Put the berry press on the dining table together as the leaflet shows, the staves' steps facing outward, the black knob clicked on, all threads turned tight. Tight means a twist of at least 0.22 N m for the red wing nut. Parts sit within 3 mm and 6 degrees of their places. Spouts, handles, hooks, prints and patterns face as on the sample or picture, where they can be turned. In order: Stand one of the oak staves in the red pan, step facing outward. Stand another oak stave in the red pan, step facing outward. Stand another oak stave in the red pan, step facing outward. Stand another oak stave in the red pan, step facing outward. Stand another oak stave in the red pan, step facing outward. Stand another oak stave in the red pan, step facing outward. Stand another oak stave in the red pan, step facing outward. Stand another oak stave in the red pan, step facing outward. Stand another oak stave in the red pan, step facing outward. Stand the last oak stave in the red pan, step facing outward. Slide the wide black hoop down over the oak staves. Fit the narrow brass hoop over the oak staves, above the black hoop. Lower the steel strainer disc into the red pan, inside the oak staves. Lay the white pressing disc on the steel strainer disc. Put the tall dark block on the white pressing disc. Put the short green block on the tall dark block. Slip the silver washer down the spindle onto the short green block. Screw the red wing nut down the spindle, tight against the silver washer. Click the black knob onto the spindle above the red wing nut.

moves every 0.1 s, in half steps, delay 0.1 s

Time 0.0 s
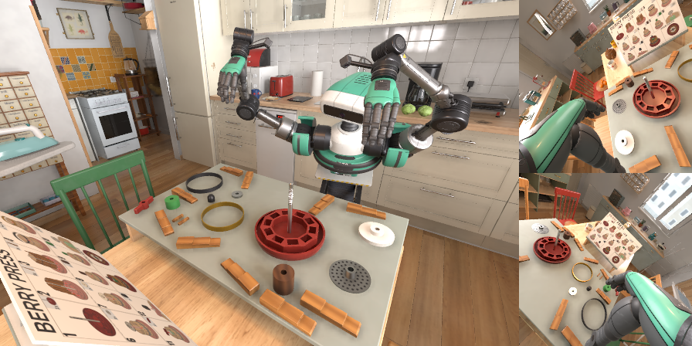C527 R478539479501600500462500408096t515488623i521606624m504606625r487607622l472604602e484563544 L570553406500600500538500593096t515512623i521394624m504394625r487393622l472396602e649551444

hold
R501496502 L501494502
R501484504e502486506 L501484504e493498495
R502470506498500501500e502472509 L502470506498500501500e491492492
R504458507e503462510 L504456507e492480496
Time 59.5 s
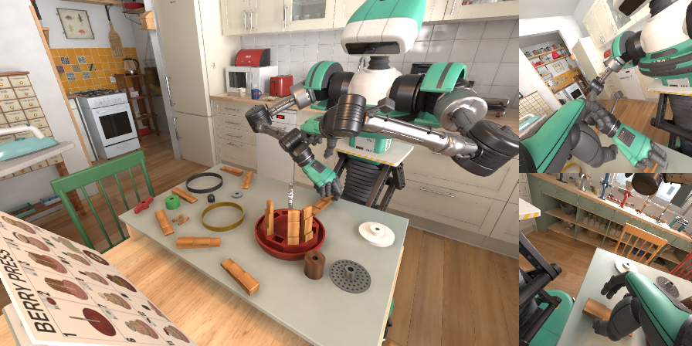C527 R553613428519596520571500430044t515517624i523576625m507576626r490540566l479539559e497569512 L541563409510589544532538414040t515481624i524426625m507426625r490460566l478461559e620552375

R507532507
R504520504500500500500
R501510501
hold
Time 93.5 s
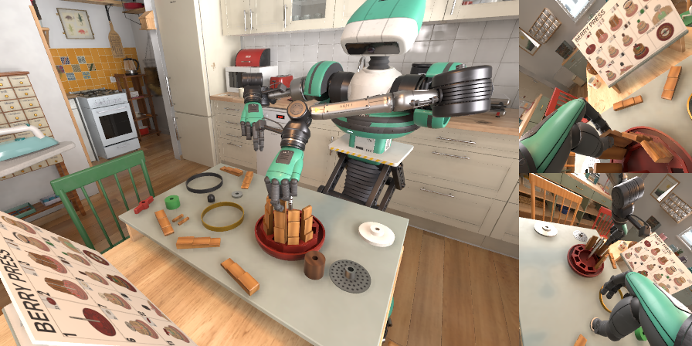C527 R496574449500600500500500400045t515517625i524577626m507577625r490541566l478539560e498553552 L509586375503600495548503588003t513466625i516448626m506447625r490458556l478458551e603524382

L499498501508516503500
L499498501506510503500
L499500501504506501500
hold
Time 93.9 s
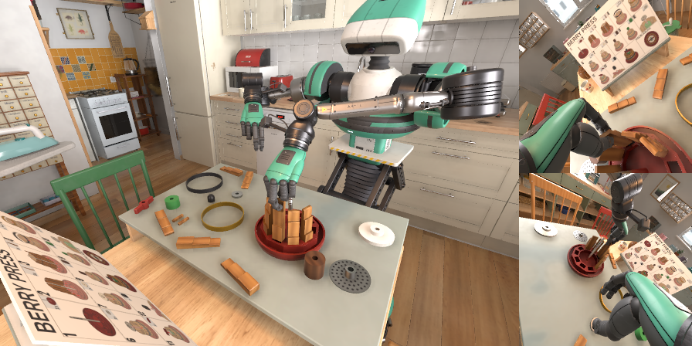C527 R496574449500600501500501400045t515517625i524577626m507577625r490541566l478539560e498553552 L509586375501600500557499582003t513466625i517448626m506447625r490458556l478458551e606525380

hold
Lt502476491m500506497
hold
hold
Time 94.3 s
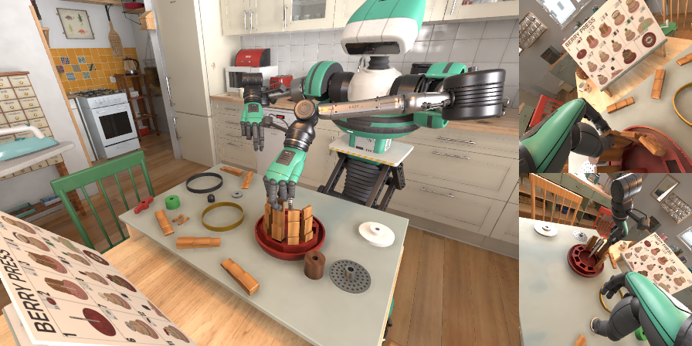C527 R496574450500600501500501400045t515517625i524577626m507577625r490541566l478539560e498553552 L509586375501600501558499582003t513466625i517448626m506447625r490458556l478458551e607525380

hold
L500502503501498501500
L500504503
L500506500
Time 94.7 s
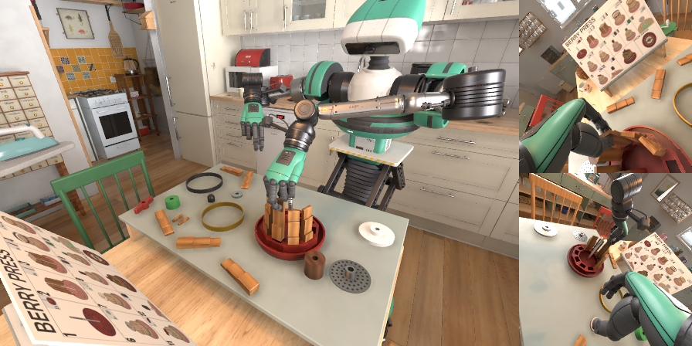C527 R496574449500600501500501400045t515517625i524577626m507577625r490541566l478539560e498553552 L509586376501600501557499582003t513466625i517448626m506447625r490458556l478458551e607526380

L500506500
L500506500
L500506500
L500504500
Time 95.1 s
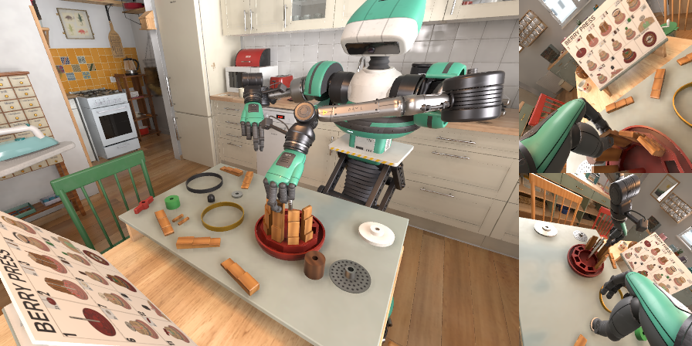C527 R496574449500600501500501400045t515517625i524577626m507577625r490541566l478539560e498553552 L509588376500600502557498582003t513466625i517448626m506447625r490458556l478458551e607526380

L500502500
hold
Lt501476491i503516493
hold
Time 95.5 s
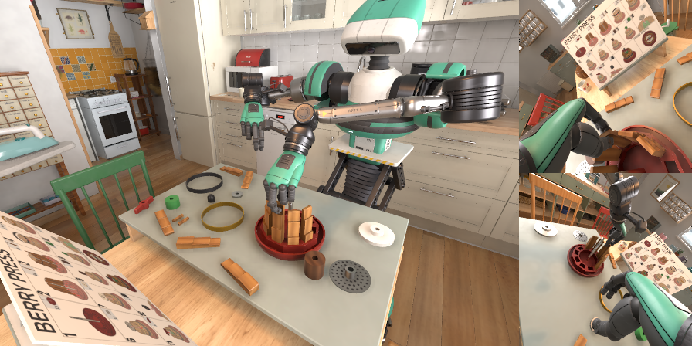C527 R496574449500600501500501400045t515517625i524577626m507577625r490541566l478539560e498553552 L509588376500600502557498582003t513466625i517448626m506447625r490458556l478458551e607527380

Li501515494m499507496
L501504501i496509497
L501508501t501476491i495507497m499507496
L500516500i496510496
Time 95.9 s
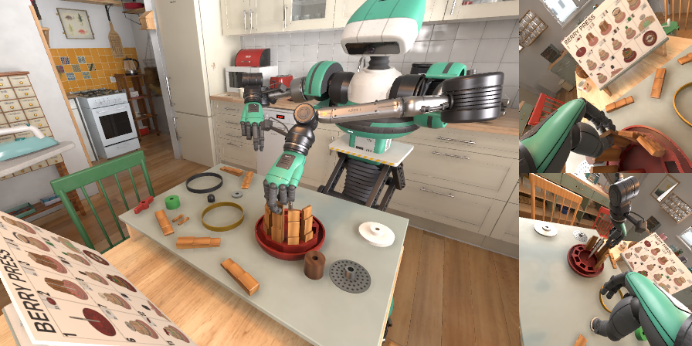C527 R496574449500600501500501400045t515517625i524577626m507577625r490541566l478539560e498553552 L509588376500600502557499582003t513466625i526448626m506447625r490458556l478458551e606527380

L500520500i496512495
L500520500e496504501
L501514499e500502500
L500506500t503477491m500507497e499498501
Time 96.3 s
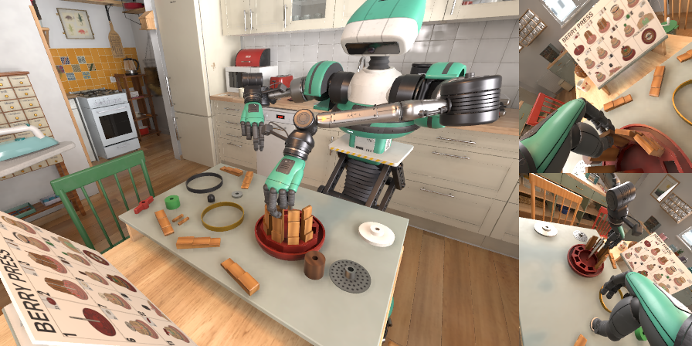C527 R496574450500600501500501400045t515517625i524577626m507577625r490541566l478539560e498553552 L509592376500600502557498582004t513465625i524447626m506446625r490458556l478458551e606528380

hold
Li497513494
hold
Lt503482494i498510496m499506497
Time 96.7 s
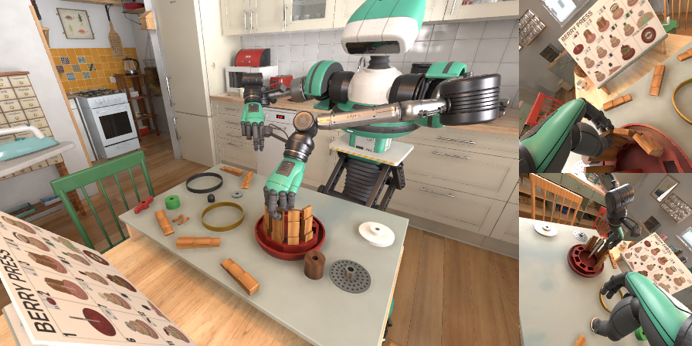C527 R496574450500600500500500400045t515517625i524577626m507577625r490541566l478539560e498553553 L509593376500600502557499582003t513465625i524447626m506446625r490458556l478458551e606528380

Lt501494498i499503499m500502499
Lt500501500i499499500m500499500
Li499499500m500498500
Lt500501500i499498500m500498500
Lt500502500i500497500m500497500
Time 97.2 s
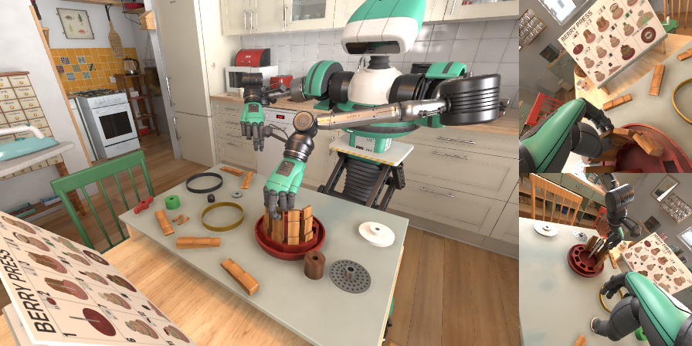C527 R496574450500600501500501400045t515517625i524577626m507577625r490541566l478539560e498553553 L509593376500600502557499582007t513467625i524445626m506444625r490458556l478458551e606528380

Lt500505500i500493500m500495500r500501501l500501501
Lt501509499i500487499m500490500r500503503l501502504
Lt502512499i500484499m500486500r500502506l500501503
Lt502510499i500487499m500486500l501502505
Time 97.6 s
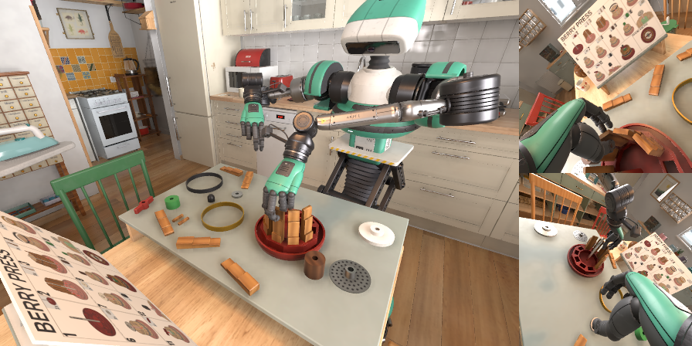C527 R496574450500600501500501400045t515517625i524577626m507577625r490541566l478539560e498553553 L509593376500600502557498582022t513473625i524436626m506437625r490460558l478459553e606528380

Lt501506500m500491500r500500503l500500503
Lt500502500i500497500r500500502l500500503
Lr500500502l500500502
Lr500500502
Lr500500502
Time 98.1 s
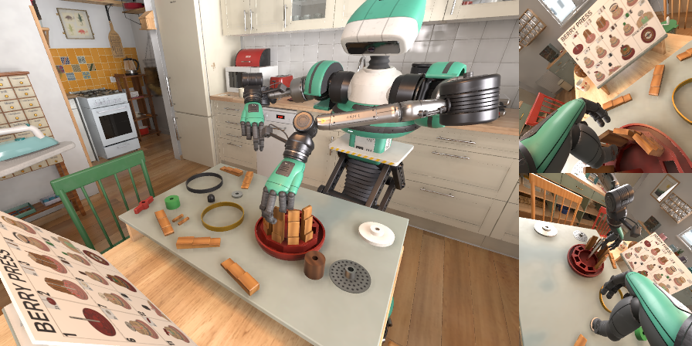C527 R496574449500600501500501400045t515517625i524577626m507577625r490541566l478539560e498553553 L509593376500600502557499582041t515481624i524425625m506426625r490460563l478460558e606528380

Lr500500502l500500501
L501498499
L500490500
L501480499l501501501
L506466494500502500500
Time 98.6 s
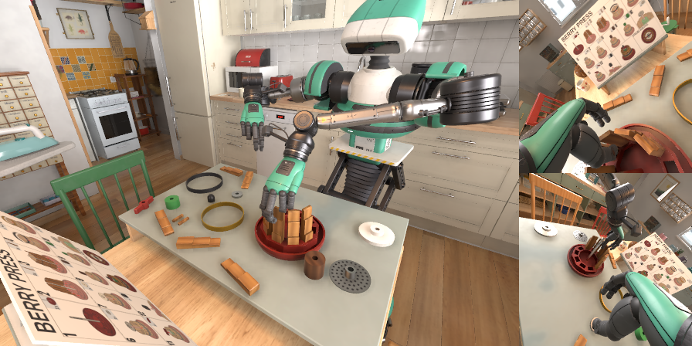C527 R496574449500600501500501400045t515517625i524577626m507577625r490541566l478539560e498553553 L509592376500600502557499582041t515481624i524425625m506425625r490460566l478460559e606528380

L511454486500506500500
L521444470500510500500
L536442459500516500500
L552444465500522500500
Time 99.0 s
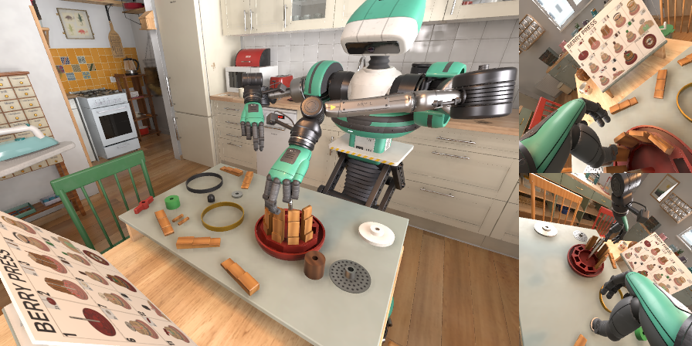C527 R496574450500600500500500400045t515517625i524577626m507577625r490541566l478539560e498553553 L512582371500600501561499579041t515481624i524425625m506425625r490460566l479461560e610525378

L561448482500526500500e578480476
L561456510500524500500e572480485
L554462531500520500500e561482490
L538478536500516497500
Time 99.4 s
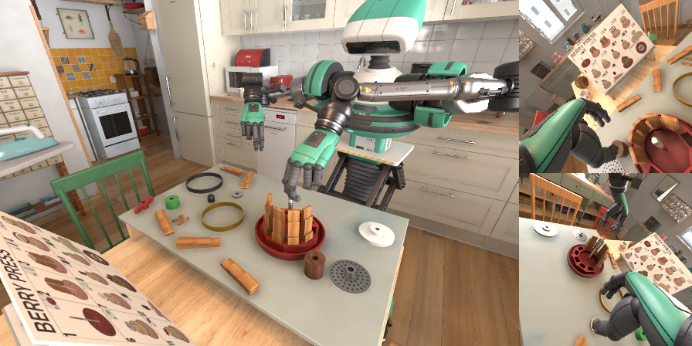C527 R496574449500600501500501400045t515517625i524577626m507577625r490541566l478539560e498553553 L524572370500600501574499568041t515481624i524425625m506425625r490460566l479461560e625521374

L521482527500510500500
L511492517
L507496507501502499500
hold
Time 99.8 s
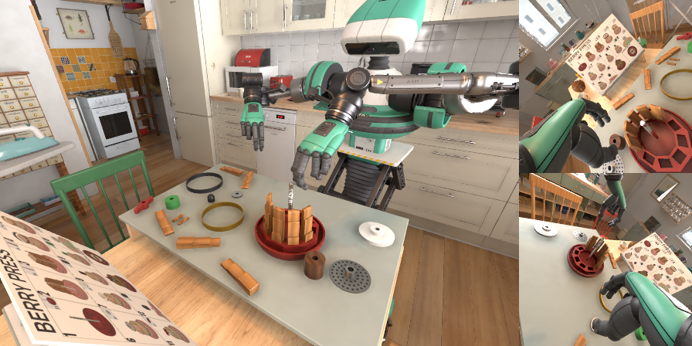C527 R496574450500600500500500400045t515517625i524577626m507577625r490541566l478539560e498553552 L528569375500600501578499563041t515481624i524425625m506425625r490460566l479461560e632519373

hold
hold
B502497500
B507487500
B514473500
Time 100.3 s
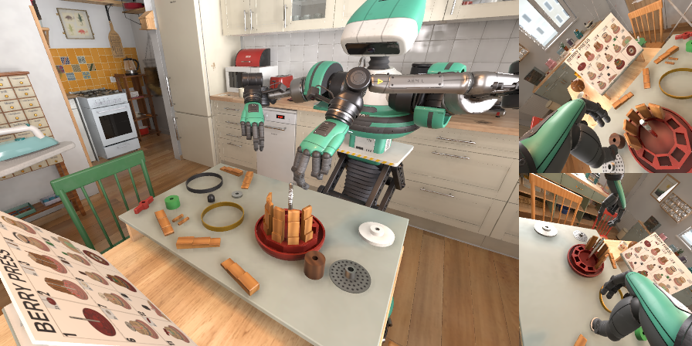C527 R496574450500600501500501400045t515517625i524577626m507577625r490541566l478539560e498553552 L528569375501600501578498562041t515481624i524425625m506425625r490460566l479461560e631519373

B520460499
L483502506499500499500 B525451499
B527446499
B527448499
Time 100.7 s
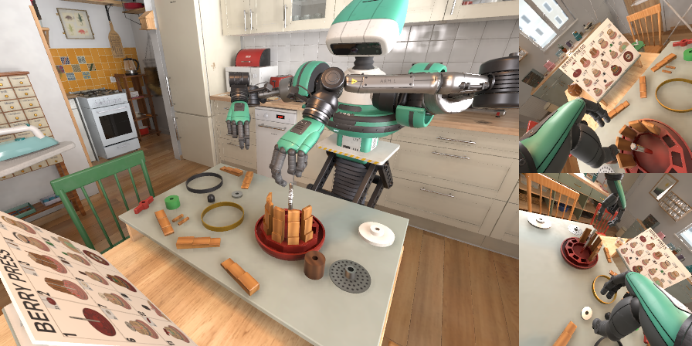C527 R481574455500600501500501400045t515517625i524577626m507577625r490541566l478539560e483553558 L513569380500600501578499562041t515481624i524425625m506425625r490460566l479461560e616519378

B524454499
B519465500
B511478500
hold
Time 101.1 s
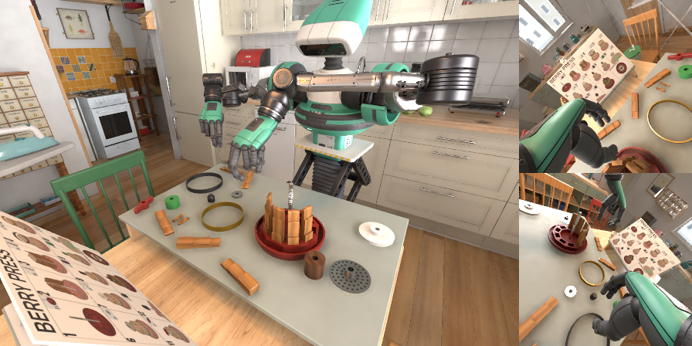C527 R458574462500600500499500400045t515517625i524577626m507577625r490541566l478539560e462553564 L490569387501600501578498562041t515481624i524425625m506425625r490460566l479461560e594519384

hold
hold
hold
hold
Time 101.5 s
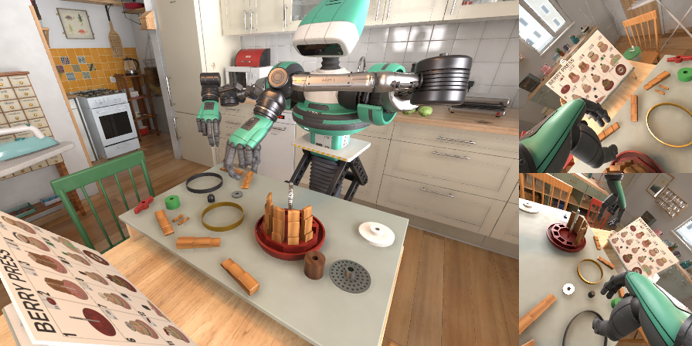C527 R458574462500600500499500400045t515517625i524577626m507577625r490541566l478539560e460553565 L490569387500600501578499562041t515481624i524425625m506425625r490460566l479461560e592519385

hold
hold
hold
hold
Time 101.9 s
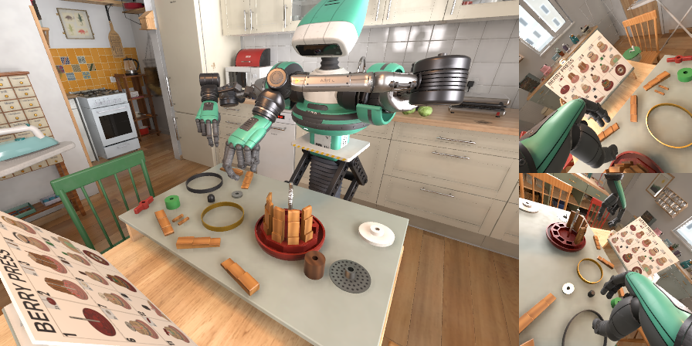C527 R457574462500600500499500400045t515517625i524577626m507577625r490541566l478539560e460553565 L488569387501600501578499562041t515481624i524425625m506425625r490460566l479461560e592519385

hold
R499498493501508496500t500502500i500498500m499499500 L500508492t500501500i500499500m500498500
R496496484503516492500t500504500m499498500 L499520479i500498500
R493494467503528486500t500511498i499494499m499495499r500500498l501500498 L500538460500498500500
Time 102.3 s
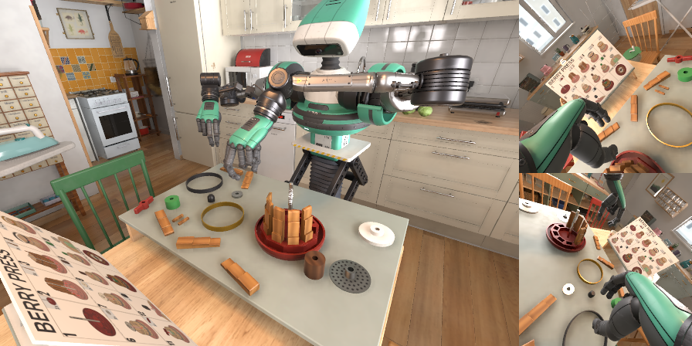C527 R457574462501600501497501400044t515517625i524576626m507577625r490541566l478539560e460554564 L489570387501600501578499562041t515481624i524425625m506425625r490460566l479461560e592520385

R492492455506542480500t500504500i500498500m500498500r500499500l501500500 L501552445t500501500
R489490443508554475500t500498500i500501500 L501564428500498500500
R487488436508562472500r500500501l500500501 L500574418499496501500
R486486435508566469500i500501500m500501500 L500580415e496532496
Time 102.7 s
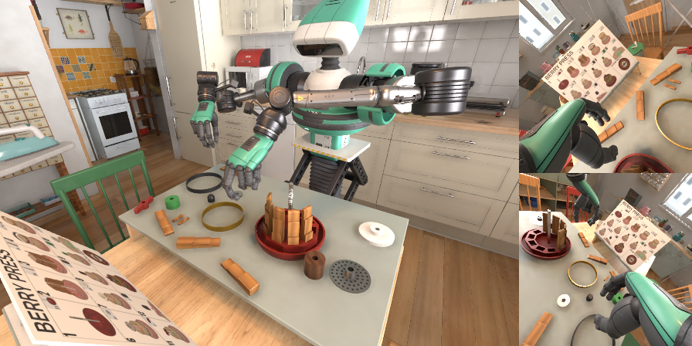C527 R456572454515599502471507405035t515523624i524573625m506573625r490540566l479539559e456558553 L489579376501600501578499563044t515482624i524424625m506424625r490460566l479461560e593525384

R486486435508566469500 L503580415499496501500
R487488436508566469500 L501578417
R489490438508566469500 L501578419
R489490438508566469500 L500570429499498501500
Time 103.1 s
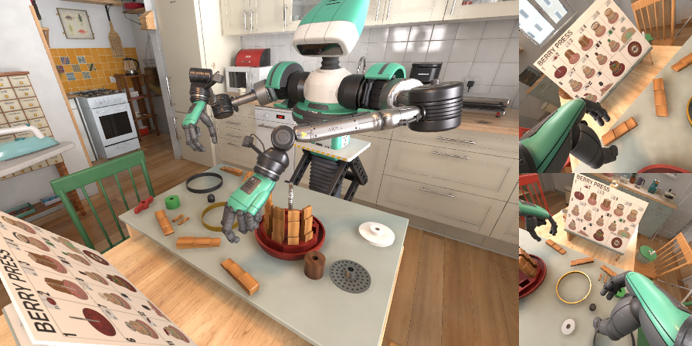C527 R454570440537593496434523429040t515519624i524574625m506574625r490540566l479539560e454560535 L489596359501600501576499565044t515482624i524424625m506424625r490460566l479461560e592532383

R490490439508564472500 L500560443499496501500
R494496446507554476500 L500542463
R500502458506544480500 L500526480
R503504475503528486500 L500512492
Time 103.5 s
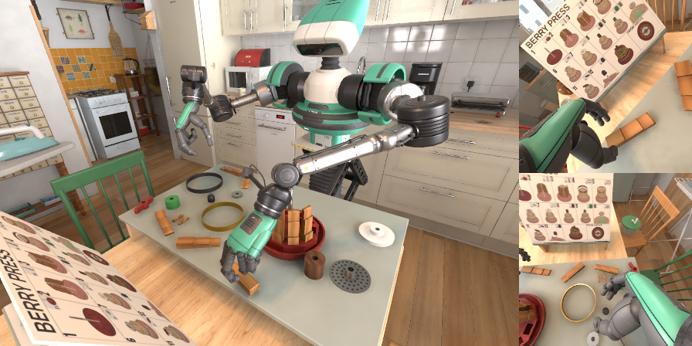C527 R452568427550584482417542464040t515519624i524574625m506574625r490540566l479539560e455559519 L490609346501600501575499566044t515482624i524424625m506424625r490460566l479461560e588539383

R503504486501516493500
R503504494
R503502497
R501500499500500500500 L500500500
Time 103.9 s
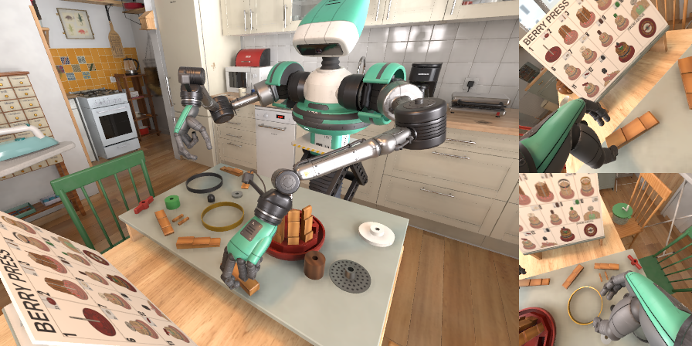C527 R453569423553581475415548477040t515519624i524574625m506574625r490540566l479539560e456559515 L490611345500600500575500566044t515482624i524424625m506424625r490460566l479461560e587540384

hold
hold
R501500501
L501500501
L501510501e497498500
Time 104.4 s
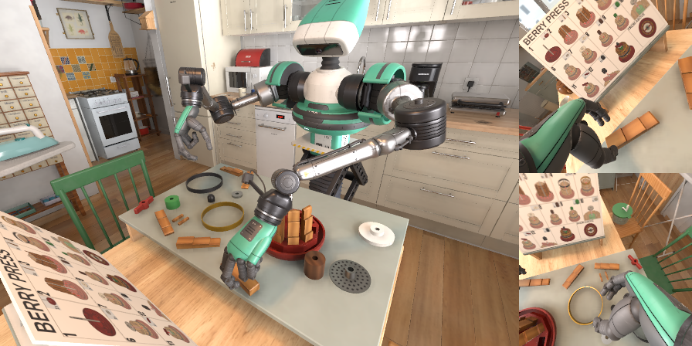C527 R453569422553581475415548477040t515519624i524574625m506574625r490540566l479539560e457559515 L490611345500600500575500566044t515482624i524424625m506424625r490460566l479461560e587540384

L503522503e497502500
L501534504e496510501
L501538504
L503532503
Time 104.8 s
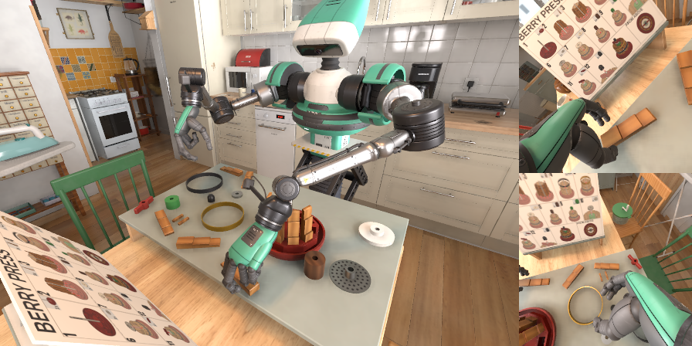C527 R453569423553581475415548477040t515519624i524574625m506574625r490540566l479539560e456559515 L490616346500600500575500566044t515482624i524424625m506424625r490460566l479461560e587541384

L501520501
L500508500
hold
L501502501
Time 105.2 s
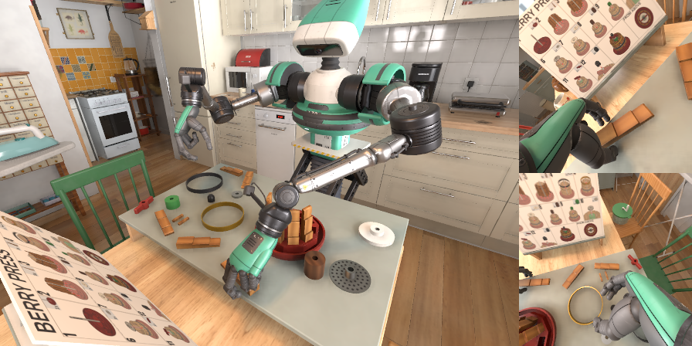C527 R453569423553581475415548477040t515519624i524574625m506574625r490540566l479539560e456559515 L490619346500600500575500566044t514482624i524424625m506424625r490460566l479461560e586543384

Lt501500500
Lt501498500i500502500m500503500
Lt501492500i500508500m500508500
Lt501489500i500512500m500512500
Lt501494499i499503499m500502499
L501502501503500500500i499500499r500500499l500500499
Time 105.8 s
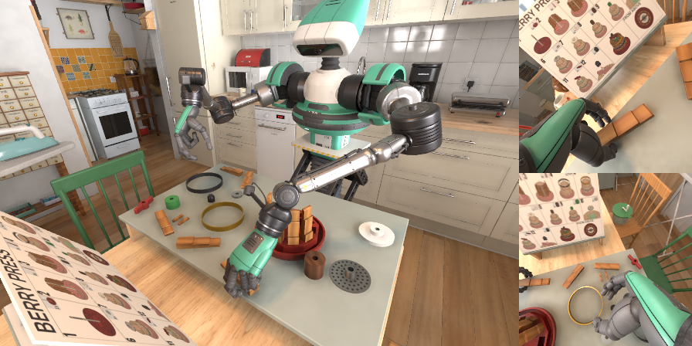C527 R453569423553581475415548477040t515519624i524574625m506574625r490540566l479539560e456559515 L490619346500600500575500566034t515476624i524428626m506428626r490460566l479461560e586543384

Lt500499499m500501498r500499498l500500498
Lt500498500
Lt500497500i500500501m500504499r500499498l500499498
Lt500496499i500501500r500500498
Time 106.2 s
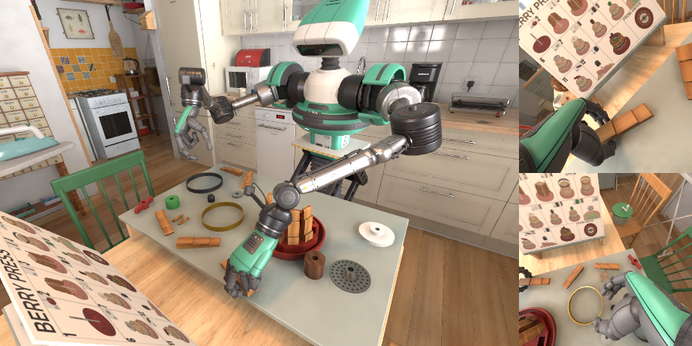C527 R453569423553581475415548477040t515519624i524574625m506574625r490540566l479539560e456559515 L490620346500600501575499566031t515474623i523429624m506426625r490459564l479461558e586544384

Lt500496499m500505498
Lt500496499i500501500l500500499
Lt501496499i500502500m500506498
Lt501495499
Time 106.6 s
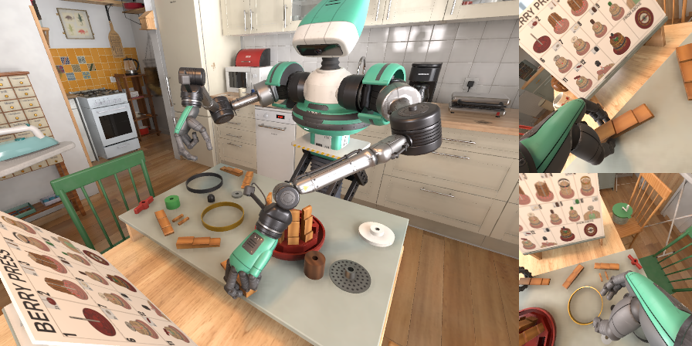C527 R453569422553581476415548477040t515519624i524574625m506574625r490540566l479539560e456559515 L490620346500600501575499566027t515470623i523430624m506427625r490459562l479460557e586544384

Lt501490498i500507499m500511498r500500499
Lt500488497i499509499m500508499
Lt500487496i499509498m500509498l501500499
L500494500t501484495i499510498m500509498r500499499
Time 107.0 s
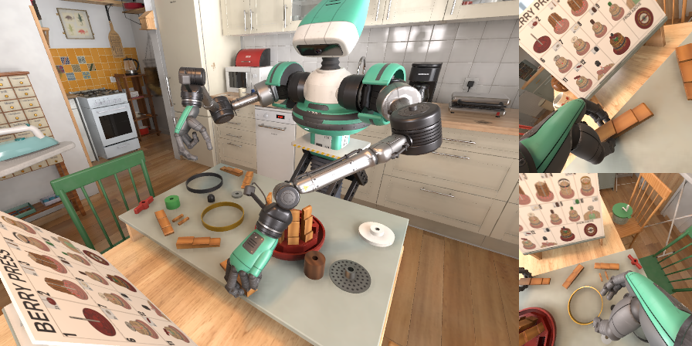C527 R453569423553581475415548477040t515519624i524574625m506574625r490540566l479539560e456559515 L490620346500600501575499566024t516470623i523432625m506431625r490459562l478460556e586543384

L500484503500498500500t501482494m500510497
L499468513497494503500t501481494i499510497
L496458527494490508500t501479493i499511497m499511496
L490454550490480516500
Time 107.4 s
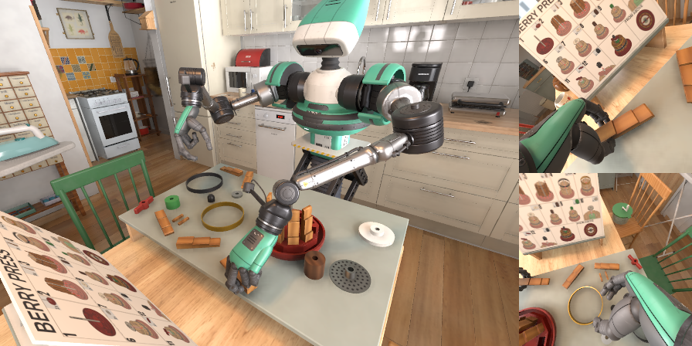C527 R453569422553581476415548477040t515519624i524574625m506574625r490540566l479539560e456559515 L490617347499600501574500568023t516470623i523433625m507432625r490459561l479460555e587542384

L486456574489470523500t502477492i499512497m499512496l500500499
L480460596490464533500t502476491m500513496r499500499e510498499
L479464609492462540500t502475490i499513496e503510500
L477468613496466547500t503473490i498514496m499514495r500500498l500499499e492524503
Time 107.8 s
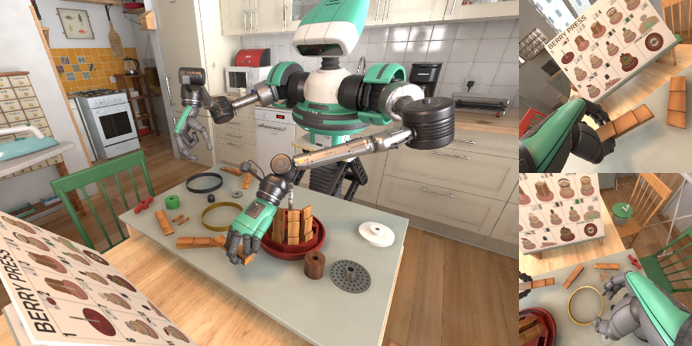C527 R453569423553581476415548477040t515519624i524574625m506574625r490540566l479539560e456559515 L487608360485598492558516580023t515470623i524433625m506432625r490459561l479460555e591540383

L476472615501470552500e483536506
L477472613506474557500t503472488i498515495m499515494r500499498l500499499e477540508
L479474615507478558500t503471488l500500499e467548513
L477472616507480561500i498516495m500516494r500499498l500500498e456554518
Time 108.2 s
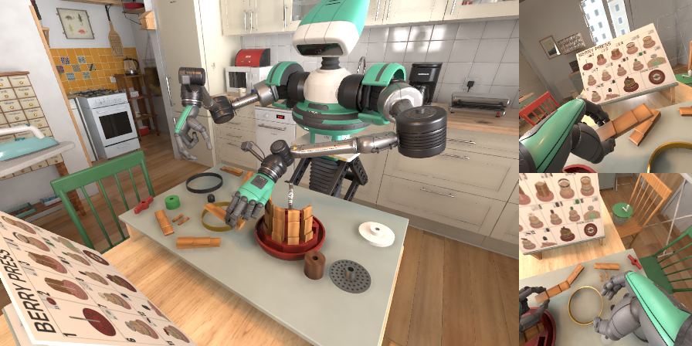C527 R453569423553581476415548477040t515519624i524574625m506574625r490540566l479539560e456559515 L481601383453587484531533589022t516470623i523433625m506432625r490459559l478459554e588546384

L477476613509482559500t503472488m499515494r500499498l500499498e445558527
L477478602508484554500t502473490i498514496e441556534
L480482588507486547500t502475490m499513495e446560540
L486488562504490533500t502476491i499513496e463554534
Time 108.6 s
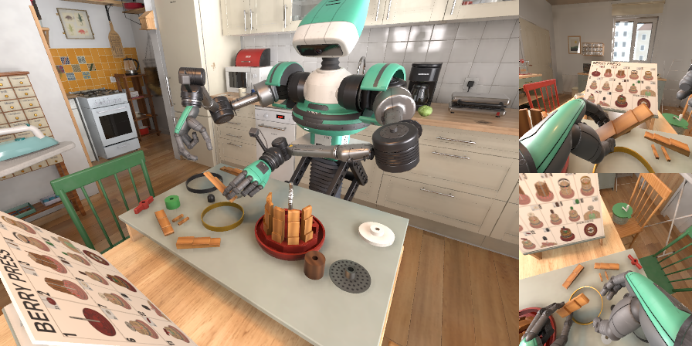C527 R453569423553581476415548477040t515519624i524574625m506574625r490540566l479539560e456559515 L475594406425563480504535594022t516470623i523433625m506432625r490457557l478458551e578557389

L493494538503494520500t502477492m500512496e480542525
L497496517501496510500t502478492i499512497e493528516
L499498507501498504500r500500499e500520511
Lt502479493i499511497m499511496
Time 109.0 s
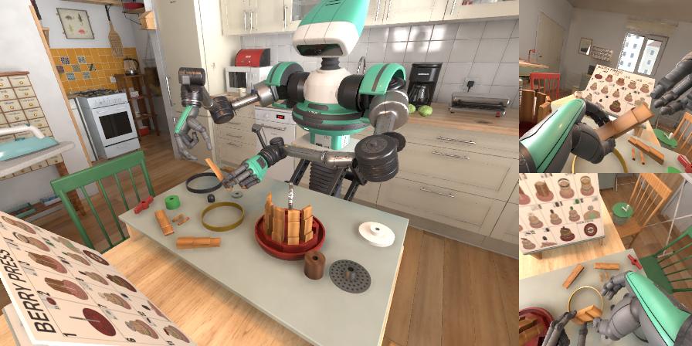C527 R453569423553581476415548477040t515519624i524574625m506574625r490540566l479539560e456559515 L473592415416549477493533594022t516470623i523433625m506432625r490457556l478458551e573566394

Lt502478492
hold
hold
R508506500499502499500t500503500i500497500m500497500 L500500500
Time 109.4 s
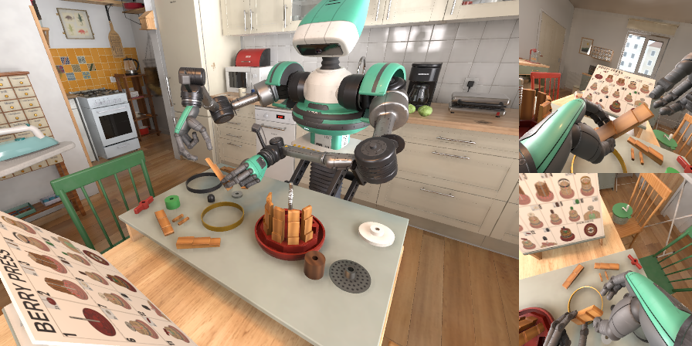C527 R453569423553581475415548477040t515519624i524574625m506574625r490540566l479539560e457559515 L473592415416549477493532594022t516470623i524433625m506432625r490457556l478458551e573567395

R514514500497504497500t500505500i500495500m500495500 Lt502477491i498512496m500512495
R518522499497504497500i500495500
R518524496t500504500i500495500m500495500
R517522494499502499500t500504500i500495500m500495500 Lt502474490i499513496m500513495
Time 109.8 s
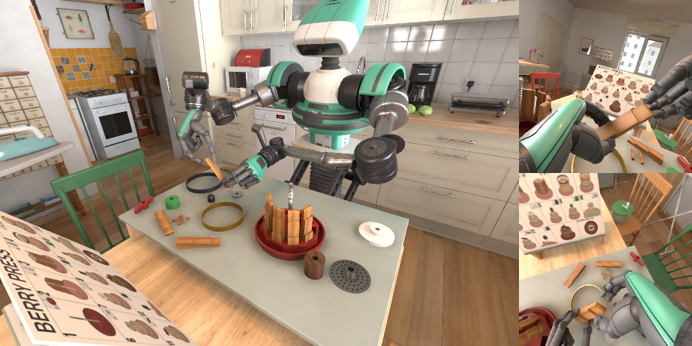C527 R456572422554580473416549478031t515524624i524569625m506570625r490540566l479539560e457561516 L473592415416549477493532594022t516470623i523433625m506432625r490457556l478458551e573567395

R513514496i500495500m500495500 Lt503472489i499514496m499514495
R507506496t499504500i500495500m500495500 Li499515496
Rt499504500i500495500m500495500 Lm499514495
R500500500t500504500i500495500m500495500 Lt502473489i498514496
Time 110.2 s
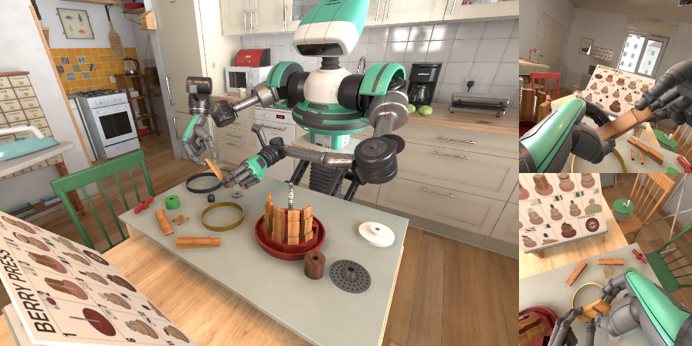C527 R458575421554580472416549479021t515528624i524563625m506564625r490540566l479539560e458563516 L473592415416549477493532594022t516470623i523433625m506432625r490457556l478458551e573567395

Rt500504500i500495500m500495500 Lt502475490m500513495
R501500501t500504500i500495500m500495500 Lt502476491i499513496
Rt500504500i500494500m500495500 Lt502477492m500512496
Rt500505500i500494500m500495500 Li499512496
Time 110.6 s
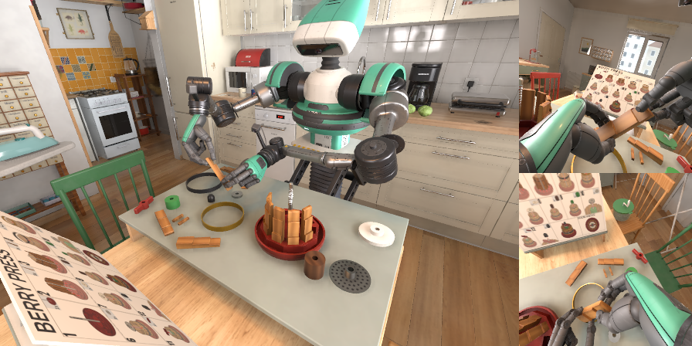C527 R458575421554580472416549479010t515533624i524557626m506558625r490540566l479539560e458563516 L473592415416549477493532594022t515470623i523433625m506432625r490457556l478458551e573567395

Rt500505500i500494500m500495500 Lt502478492
Rt500505499i499497499m500498499 Lt501483495i499508498m499509497
Rt501514495i498493497m500495497r500500498l500500498 Lt500494498i500503499m500503499
Rt502522491i497490495m499491494r500500497 Lt500501500i500499500m500499500e504514504
